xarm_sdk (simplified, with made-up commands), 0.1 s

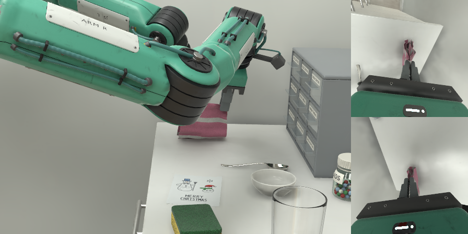R 776 -209 93, 20 36 -91, -63 -66 -40, 3. L 719 -157 94, 47 8 -88, 64 65 40, 3. Camera -222 -1052 440, 68 68 -28, 71 -70 2
right.set_servo_cartesian([775.9, -208.7, 93.0, -156.2, 5.5, -41.3])
right.set_gripper_position(27)
left.set_servo_cartesian([718.9, -157.4, 94.0, 155.3, 14.7, 128.5])
left.set_gripper_position(26)

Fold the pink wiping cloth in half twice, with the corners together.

right.set_servo_cartesian([773.7, -212.4, 89.6, -155.7, 5.1, -41.2])
right.set_gripper_position(37)
left.set_servo_cartesian([716.0, -160.7, 91.7, 154.8, 14.5, 128.3])
left.set_gripper_position(0)
